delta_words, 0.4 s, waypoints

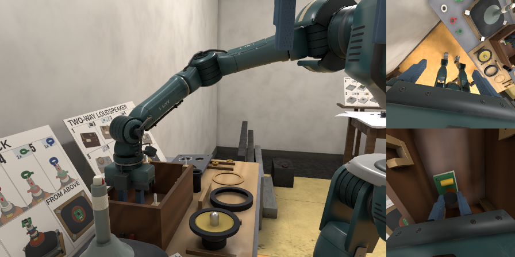R -154 354 612, 0 100 0, 97 0 -26, 30. L 131 -27 285, 0 100 0, -38 0 93, 110. Base. Camera 417, 0 23 97, 100 1 0

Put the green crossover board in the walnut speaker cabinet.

R down 9 tipaway 0 close 30 L right 0 B500500500
